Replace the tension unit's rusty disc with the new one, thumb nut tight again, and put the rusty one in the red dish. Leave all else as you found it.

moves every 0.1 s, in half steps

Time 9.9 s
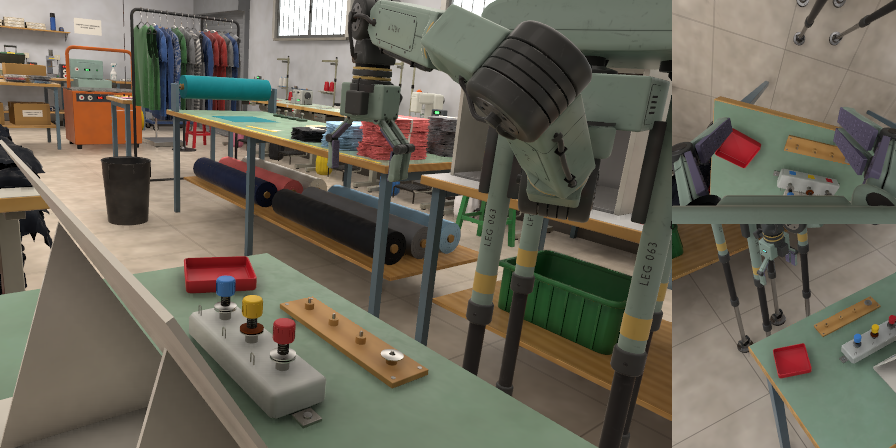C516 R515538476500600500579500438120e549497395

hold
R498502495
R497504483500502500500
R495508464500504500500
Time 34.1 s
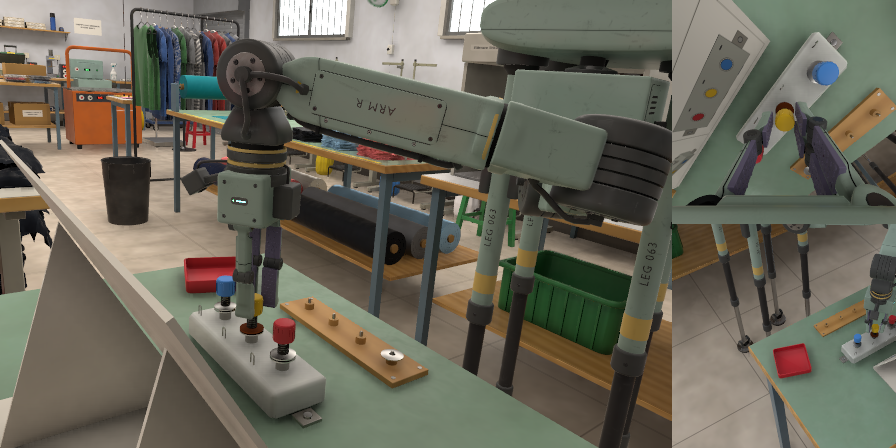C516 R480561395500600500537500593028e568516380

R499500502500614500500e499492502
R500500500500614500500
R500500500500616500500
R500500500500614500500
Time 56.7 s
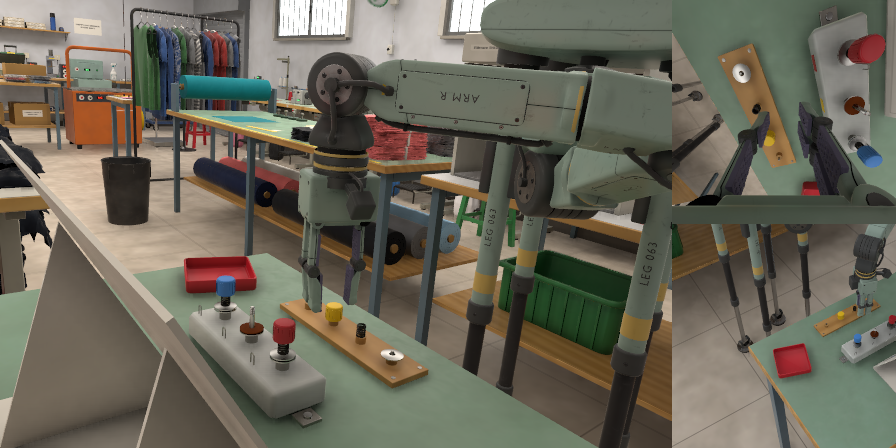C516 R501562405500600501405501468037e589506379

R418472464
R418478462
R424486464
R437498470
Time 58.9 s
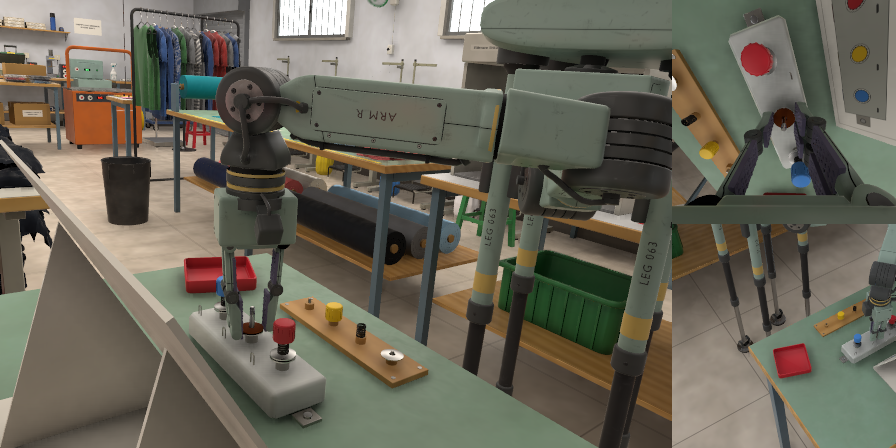C516 R480568395500600500405500468026e569511381

R500496500
R500488500
R500482500
R500482500
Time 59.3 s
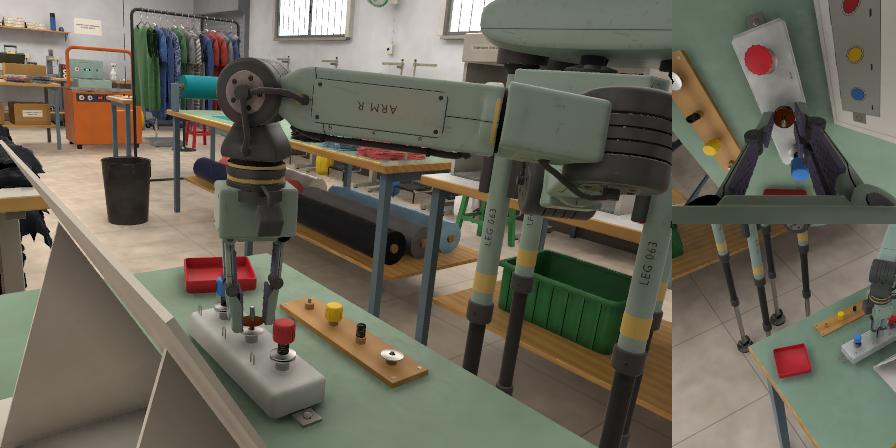C516 R480565395500600500405500468026e569510381

R500488500
R500494500
hold
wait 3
R500492500
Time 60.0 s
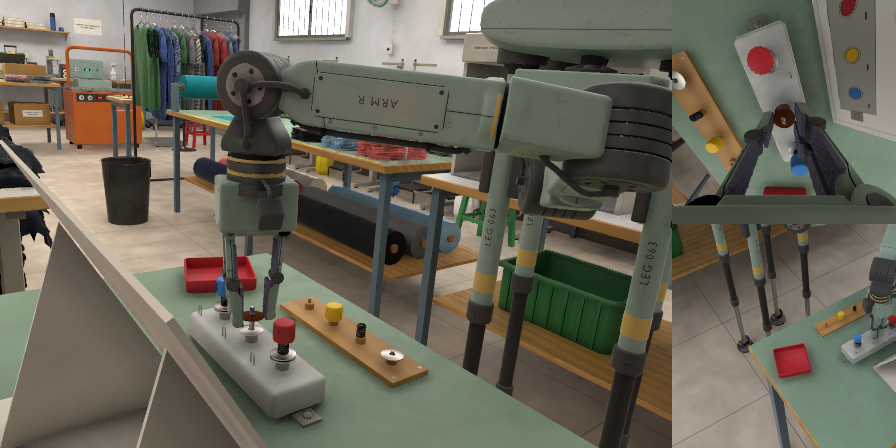C516 R480564395500600500405500468026e569509381

R500484500
R500476500
R498470504
R491464524
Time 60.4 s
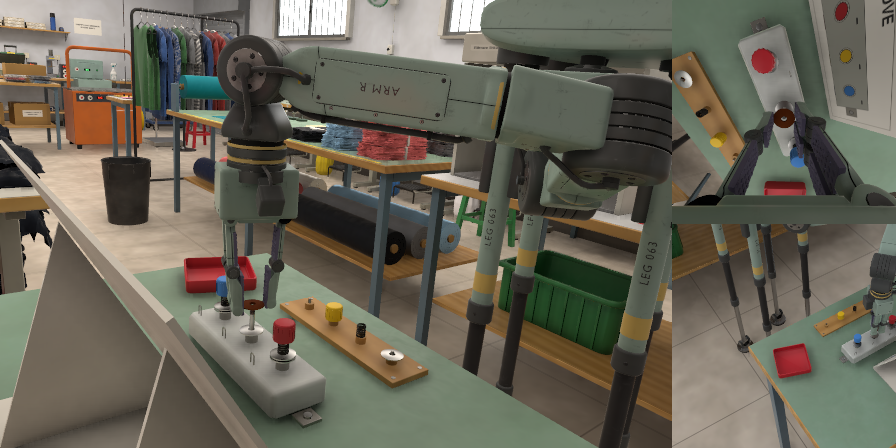C516 R480559396500600500405500468026e569507382

R483462551
R473474582
R464488600
R461502612
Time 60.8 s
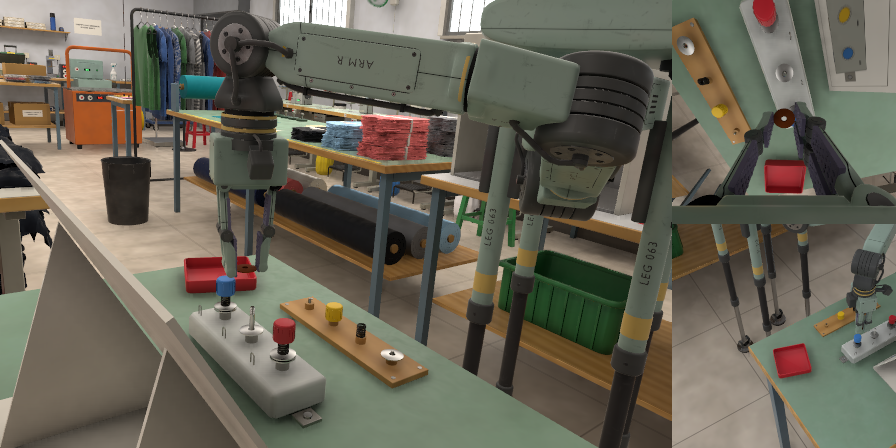C516 R475554411500600500405500468026e561503386

R461510612e435500531
R461516612e434506533
R461522612
R463526608
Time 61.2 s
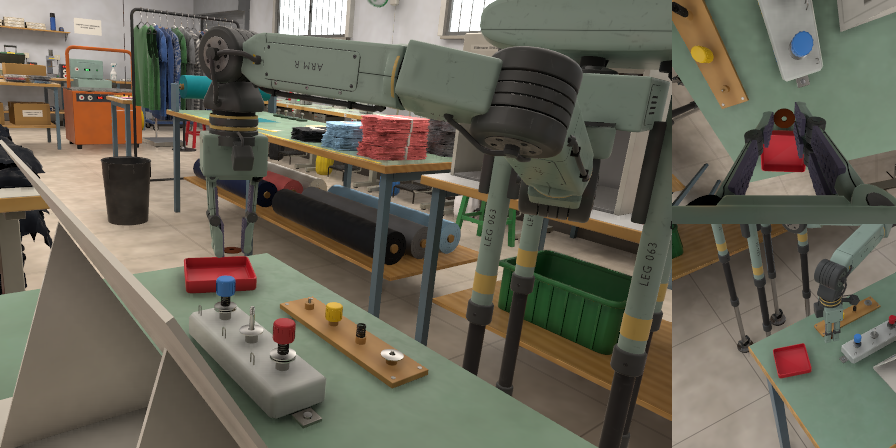C516 R467557434501600500405500468026e547503394

R463530607
R462538604
R467544595
R473548576
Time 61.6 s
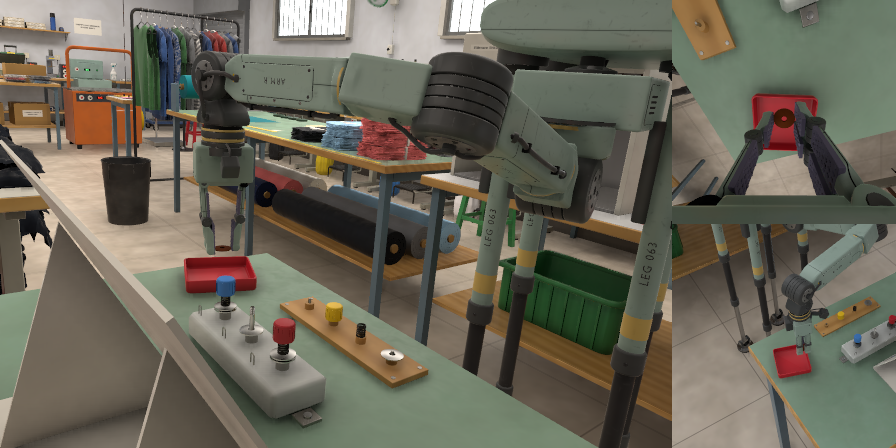C516 R460563453501600500405501468026e533505404

R483546550
R492534521
R497520505
hold
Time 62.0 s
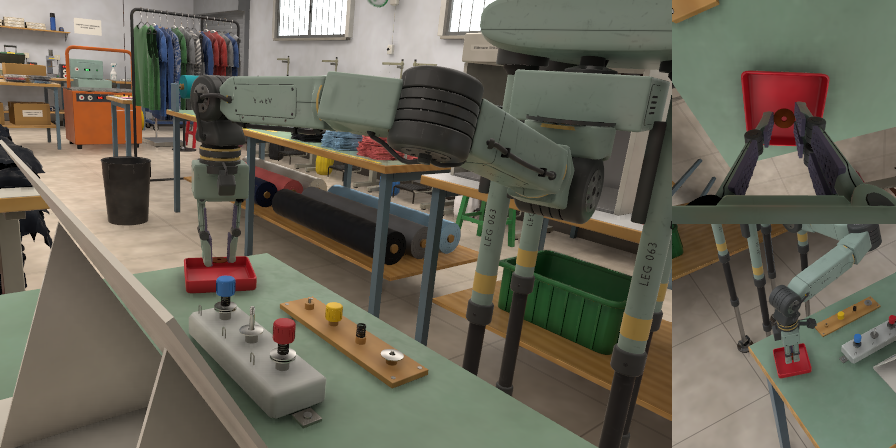C516 R457572462500600500405500468026e529508407

hold
R500500500
hold
R500502500
R500508500
R500516500
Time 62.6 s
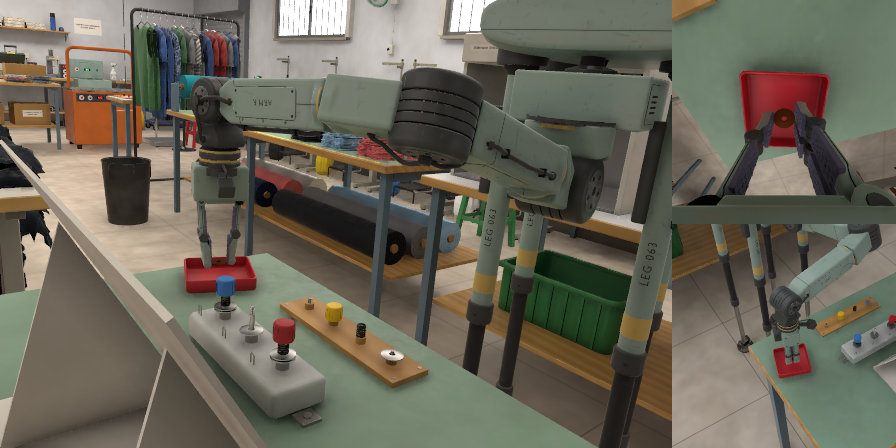C516 R457573462500600500405500468026e529509407

R500524500
R500526500
R500522500
R500514500500500500510
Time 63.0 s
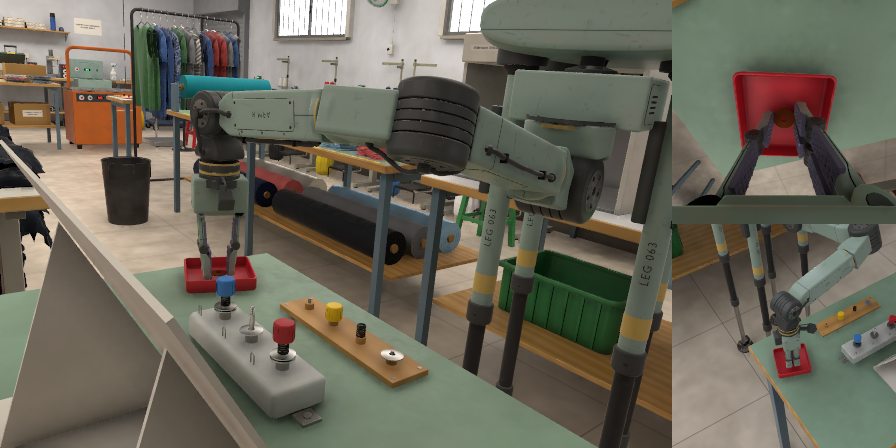C516 R457578462500600500405500468026e528511406

R500506500500500500509
hold
hold
hold
hold
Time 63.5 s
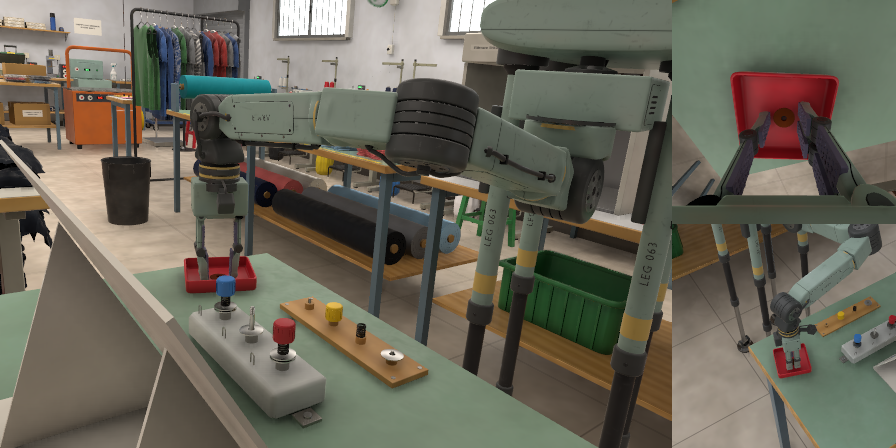C516 R457578462500600500405500468035e528511406

R500492500
R500484500
R500474500
R504468497500500500503
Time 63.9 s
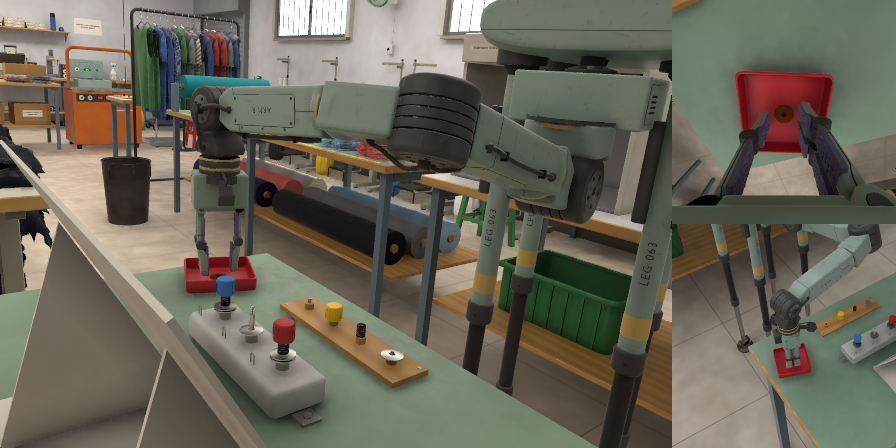C516 R457575462500600500405500468035e528510407

R519462482500500500503e520484485
R539458463e540484466
R558460443
R572464430
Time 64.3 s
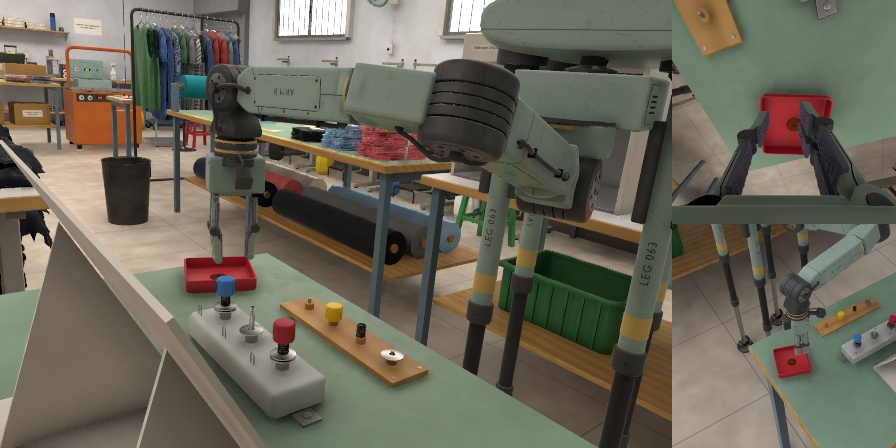C516 R464567455500600500405500468038e536506400

R580470423
R583478422
R583482422
R583484422
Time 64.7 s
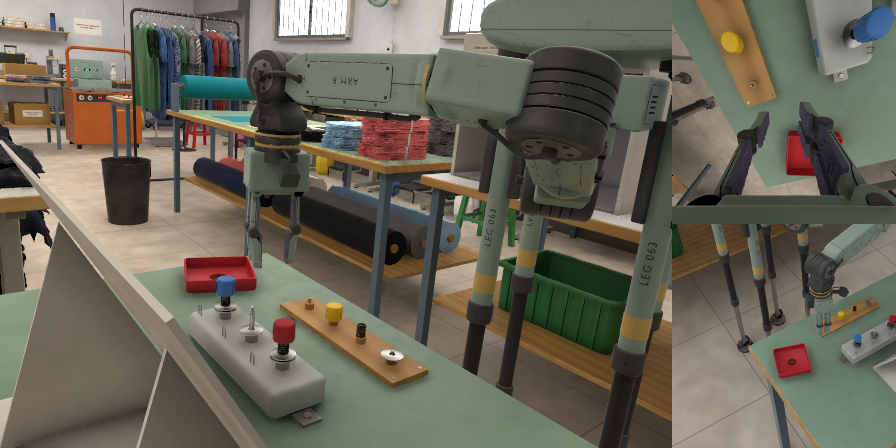C516 R481562439499600500405499468038e557502389

R581488421e603504460
R582492419e605510465
R585496418e608512471
R584500420e609512478
